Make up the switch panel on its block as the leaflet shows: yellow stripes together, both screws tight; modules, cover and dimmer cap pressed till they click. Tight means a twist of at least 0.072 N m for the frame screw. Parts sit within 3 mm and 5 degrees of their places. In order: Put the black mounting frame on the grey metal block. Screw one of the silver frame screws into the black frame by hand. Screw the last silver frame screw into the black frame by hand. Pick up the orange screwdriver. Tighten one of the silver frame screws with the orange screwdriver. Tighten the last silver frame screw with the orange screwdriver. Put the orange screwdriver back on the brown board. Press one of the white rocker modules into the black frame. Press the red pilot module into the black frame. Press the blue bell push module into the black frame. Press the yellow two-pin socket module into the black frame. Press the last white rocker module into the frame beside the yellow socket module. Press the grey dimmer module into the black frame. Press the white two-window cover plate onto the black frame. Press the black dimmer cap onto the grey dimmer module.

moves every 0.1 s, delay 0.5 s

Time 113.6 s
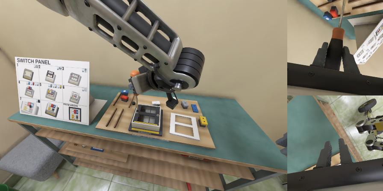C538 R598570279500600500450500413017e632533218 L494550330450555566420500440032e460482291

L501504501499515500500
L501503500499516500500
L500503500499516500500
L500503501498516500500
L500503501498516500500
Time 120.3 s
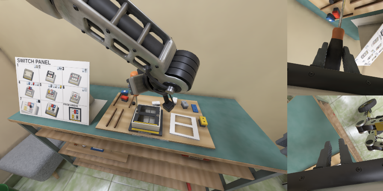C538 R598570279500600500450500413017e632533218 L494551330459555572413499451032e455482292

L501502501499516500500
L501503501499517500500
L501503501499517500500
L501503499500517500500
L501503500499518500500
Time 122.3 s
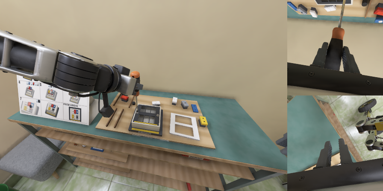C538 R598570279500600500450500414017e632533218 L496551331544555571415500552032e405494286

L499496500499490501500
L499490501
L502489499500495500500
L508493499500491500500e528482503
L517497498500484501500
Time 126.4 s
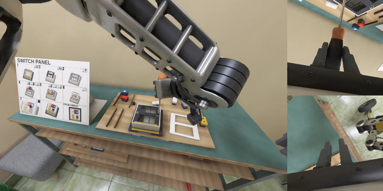C538 R598570279500600500450500414017e632533218 L519551326483556581402499481032e465483291

L499503499499518500500
L499503499499518500500
L500504499499518501500
L501504499499518502500
L501504499499518502500
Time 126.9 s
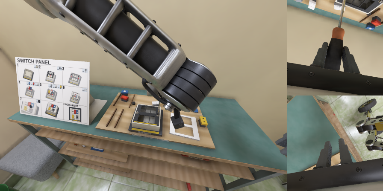C538 R598570279500600500450500413017e632533218 L519551327507556582400499510032e453482293

L501504499499518502500
L501504499499517502500
L501504499499511502500
hold
hold
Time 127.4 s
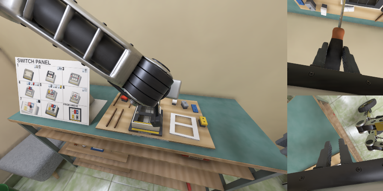C538 R598570279499600500450500414017e632533218 L520551326532556577408500539032e438485295

hold
L499501501499495501500
L498500500499490501500
L498495499500492501500
L499488502499496501500
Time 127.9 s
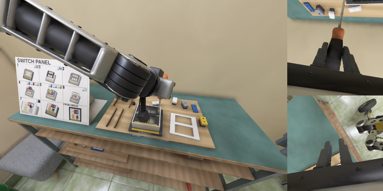C538 R598570279500600500450500414017e632533218 L520551326544556570416499554032e432487296

L503485509496495502500
L508488517493490504500e517491495
L511494529488483505500e530496501
L511498538484478505500e537505508
L507503541481476504500
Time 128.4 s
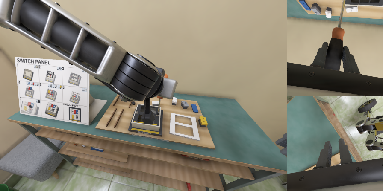C538 R598570279500600500450500413017e632533218 L519550326536557574411499545032e436485294

L503507540480476503500
L496510537479475501500
L488513533479474498500
L482515528479472496500
L477518521479471494500
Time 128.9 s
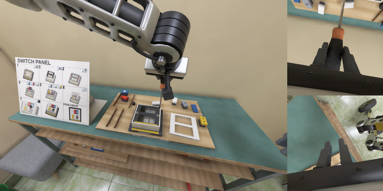C538 R598570279500600500450500413017e632533218 L524546340511574566402498518032e451486297

L474521515479470491500
L474524512479470489500
L477526507481470487500
L481528504483470485500
L484530502485470482500
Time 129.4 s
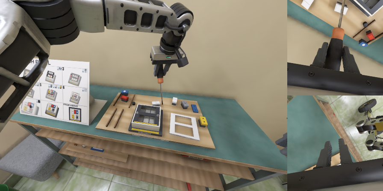C538 R598571279500600500450500413017e632533218 L519553358489595529405498470032e463502305

L490534501486470480500
L496538500488470479500
L501542501491471479500
L504543505495477483500
L506541511498488491500
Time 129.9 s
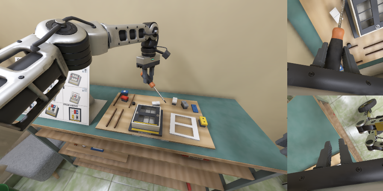C538 R598571279500600500450500413017e632533218 L506567362509599490435498424032e454516312

L505536513499496497500
L503526507
L500515502
L499505500501500500500
hold
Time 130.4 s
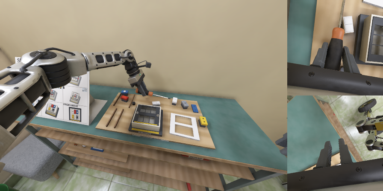C538 R598570279500600500450500414017e632533218 L506589364548587488479498402032e437532314

hold
L500500500500500500500
hold
hold
hold
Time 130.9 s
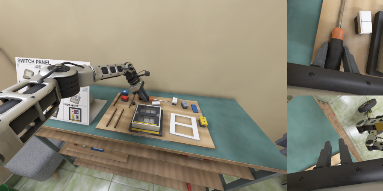C538 R598571279500600500450500413017e632533218 L507598367550586489480498402032e440537314

L500500500500500500514
L500500500500500500510
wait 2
L500498500
L500489500
L500479500500503501500
L502471498502513505500
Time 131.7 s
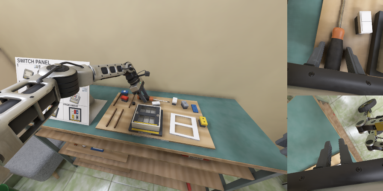C538 R598571279500600500450500414017e632533218 L507598366549586489481498402042e440537314

L505470495503523509514
L510476490505530511500
L512484486507534512500
L513490484509535512500
L514494483511535510500
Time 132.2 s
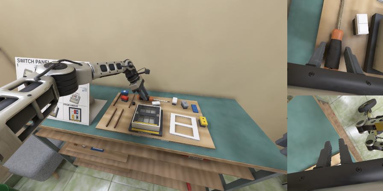C538 R598571279500600500450500413017e632533218 L507592366548587487476498403042e442533314

L515497482512535509500
L516500483513534507500
L514504484512530504500
L511509487510524503500
L506512493506516501500
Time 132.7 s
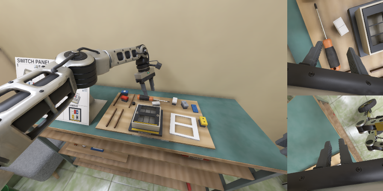C538 R598571279500600500450500414017e632533218 L512582360518596480426499433056e460525313

L503511497503508500500
L500507499501503500500
hold
hold
L500509501500503500500
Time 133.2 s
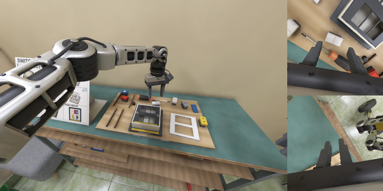C538 R598571279500600500450500413017e632533218 L520584352500600496402500481056e461521312

L500517501500506500500
L500519500
L500515500
L500511500
L501506500
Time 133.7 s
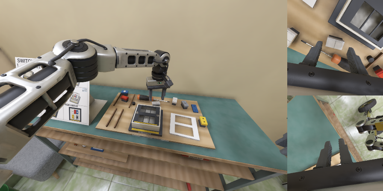C538 R598571279500600500450500413017e632533218 L520587351500600498401500487056e461522312

hold
hold
L500500500500500500460
L500500500500500500460
L500500500500500500460
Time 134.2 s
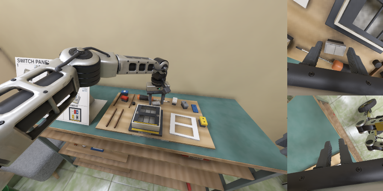C538 R598571279500600500450500414017e632533218 L520595351500600498400500492056e461526313

L500500500500500500490
L500500500500500500490
L500500500500500500490
hold
hold
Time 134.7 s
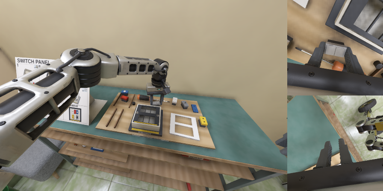C538 R598571279500600500450500413017e632533218 L520595351500600498400500492043e461526313

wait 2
L500489500
L499478500500502500500
L498470500500509500500
L497468498500518500500
L493473494500528499500
L489481490500535499500
L487487489500537499500e481489500
L487491488500537500500
L486494487500537500500
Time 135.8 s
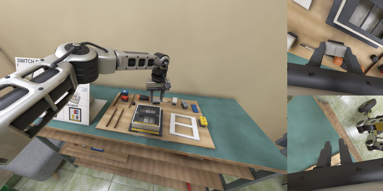C538 R598571279500600500450500413017e632533218 L520586351500600498400500501043e460520312

L486496487499537499500
L486496488499537499500
L486498487500537500500
L485499486500537500500
L485501486500536499500
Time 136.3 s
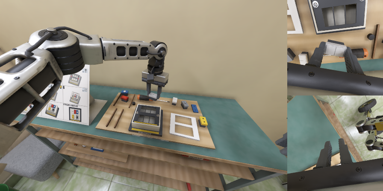C538 R598571279500600500450500413017e632533218 L513577346500600499422501562043e449516312

L486505487500533499500
L488508489500528500500
L493511493499518500500
L497512497499510500500
L499508499
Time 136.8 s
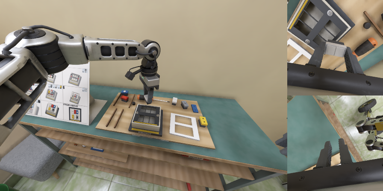C538 R598571279500600500450500413017e632533218 L505576338500600498481501598043e438516311

L500502500500501500500
L500500500
hold
hold
L501502499501500501500
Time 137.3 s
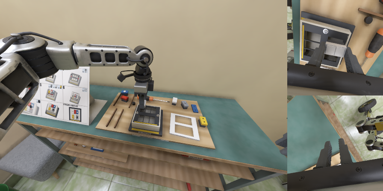C538 R598571279500600500450500414017e632533218 L501581334500600498518502598043e433519311

L501504499502500502500
L501506499502500502500
L500506500
L500506500e502499500
L500505500
L500503500
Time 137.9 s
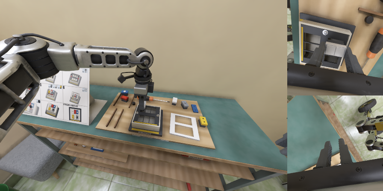C538 R598571279500600500450500414017e632533218 L501582334499600499518501598043e434519312

hold
hold
L500505500
L500509500
L500512499
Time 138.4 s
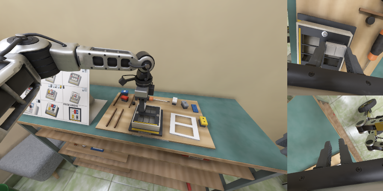C538 R598570279500600500450500414017e632533218 L501584334498600500518500598043e435519312

L501512499
L500513499
L500513499
L500512499
hold
hold
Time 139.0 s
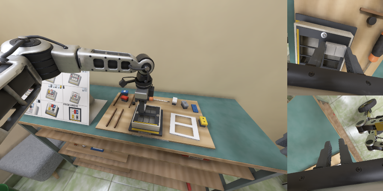C538 R598570279500600500450500413017e632533218 L501586334498600501518500598043e435520312

L500507499
L500502499499500500514
L500501499499500500506
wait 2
L500500501
L500491501
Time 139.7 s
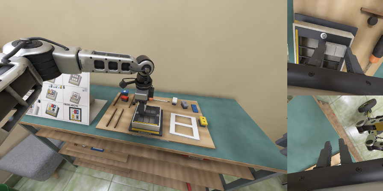C538 R598570279500600500450500413017e632533218 L501587334498600500518500598043e435521312

L498482503500497500500
L489480513500486500500
L478484523500475500507
L473491528500468500500
L472497528500465500500
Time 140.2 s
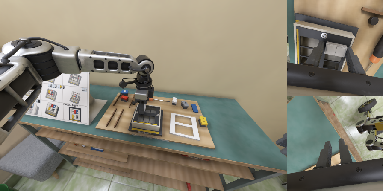C538 R598570279500600500450500414017e632533218 L501587334498600500518501598049e435520312

L473500528499464500500
L474502527499464500500e494498498
L474504527500465500500e495500499
L474505527501466500500
L475510525501470500500
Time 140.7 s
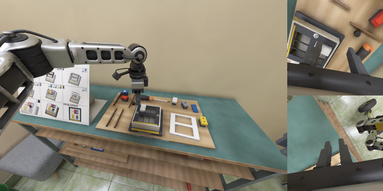C538 R598570279500600500450500413017e632533218 L492579344498600499479501598056e429518310

L479513522501475501500
L487514514500483501500
L494514506500491500500
L498509502
hold
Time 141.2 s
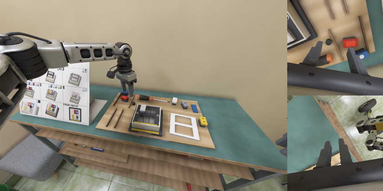C538 R598571279500600500450500413017e632533218 L478581359500600498423502564056e426520310

hold
hold
L501507501501499500500
L501514502502498501500
L501517502502499501500
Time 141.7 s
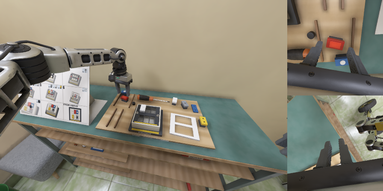C538 R598571279500600500450500414017e632533218 L473587364500600498411501545056e426523310

L501515501
L500511500
L500506500
L500502500
hold
L500500500500500500460
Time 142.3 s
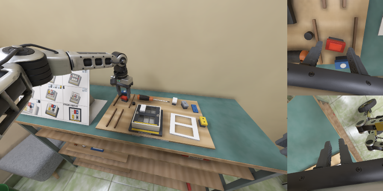C538 R598571279500600500450500414017e632533218 L473593365499600500410499544056e427525311

L500500500500500500460
L500500500500500499460
L500500500500500499490
L500500500500500500490
L500500500500500500490
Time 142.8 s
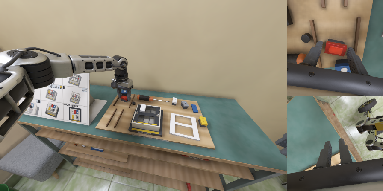C538 R598571279500600500450500413017e632533218 L473595364499600500410499544056e427526311

hold
L500500500500500500500
hold
hold
hold
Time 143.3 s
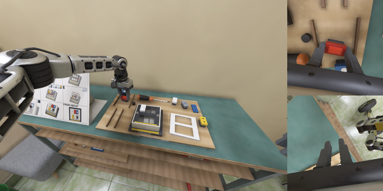C538 R598571279500600500450500413017e632533218 L473595364500600500410500544043e426526311

L500490500
L500479499500501500500
L503468497500506500500
L508464492500512500500
L519468483500521500500
L528477475500530501500
L532486472499534501500e510488500
L532492471499534500500
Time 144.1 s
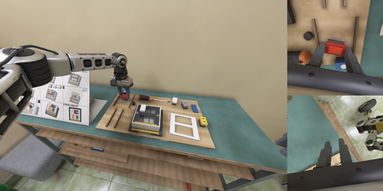C538 R598571279500600500450500413017e632533218 L473589364500600500411500546043e426523310

L531495472499534500500
L531497472500535500500
L533498471500534500500
L533501471499532500500
L529506474499527500500
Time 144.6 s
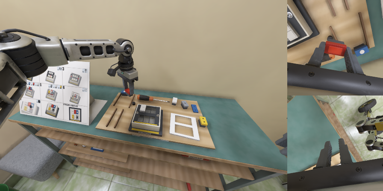C538 R598571279500600500450500414017e632533218 L486576353499600500443499582043e429516310

L523511479500521499500
L513513487500512499500
L505514495
L501509500
L500503501500500500500
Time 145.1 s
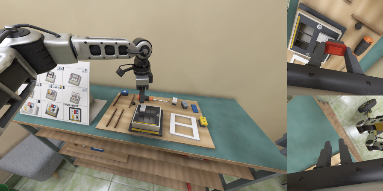C538 R598571279500600500450500414017e632533218 L503575337499600500503500600043e437516311

hold
hold
L499501500
L499503500
L500505500
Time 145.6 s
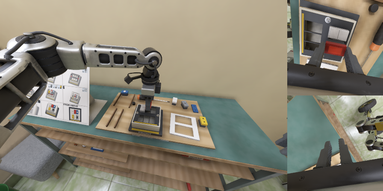C538 R598571279500600500450500413017e632533218 L508581333500600500518500598043e439518312

L500506501499500500500
L500506500
L500505500
L500503500
hold
hold
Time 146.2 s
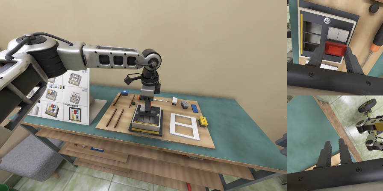C538 R598571279500600500450500413017e632533218 L508582333500600500518500598043e439519312

L499505500
L499509500
L499512500
L500512500
L499513500
L499513500
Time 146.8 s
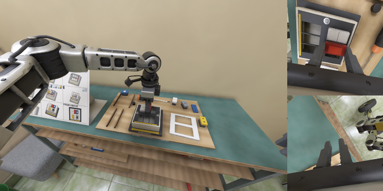C538 R598571279500600500450500413017e632533218 L508584333500600499518501598043e439520313

L499511500
hold
hold
L499506500
L499501500499500501514
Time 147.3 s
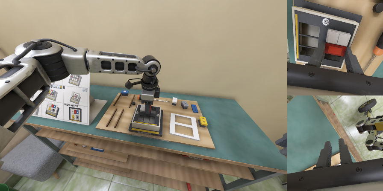C538 R598571280500600500450500413017e632533218 L508587333500600500518500598043e439522313

L499500500499500501506
hold
L500500500500500500500
L501498500
L500490500500501500500
L498482503500503500500e497488497
L488481515500512500500
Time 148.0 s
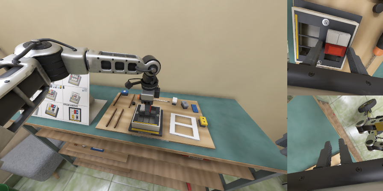C538 R598571279500600500450500414017e632533218 L508587333499600500518500598049e440522313

L478484528500522500507
L471491535500529500500
L469496537500534500500
L471499536500536500500
L472501535500536500500
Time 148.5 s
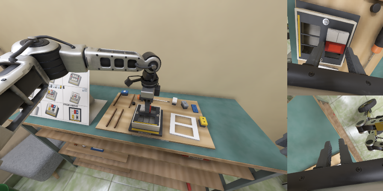C538 R598571279500600500450500413017e632533218 L507582334500600500522500597049e438518312

L472501535500536500500
L472502534501536500500
L472503535501536500500
L471505537501535501500
L474509533500530501500
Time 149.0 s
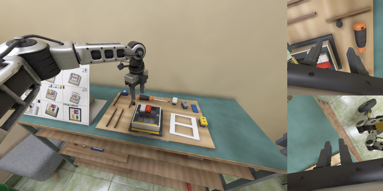C538 R598570279500600500450500413017e632533218 L492578353500600500573500569056e432522312

L478512527500523500500
L487514517501515500500
L495513508501508500500
L499508502
hold
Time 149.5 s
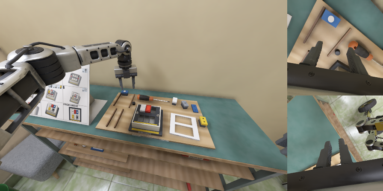C538 R598570279500600500450500413017e632533218 L476580372500600500599500511056e436526313

hold
L500509502500501500500
L500517503500502500500
L500519502
L500515501
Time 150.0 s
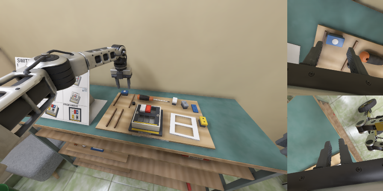C538 R598570279500600500450500414017e632533218 L471586379500600500600500491056e439530314

L500511500
L500506500
L500503500
hold
hold
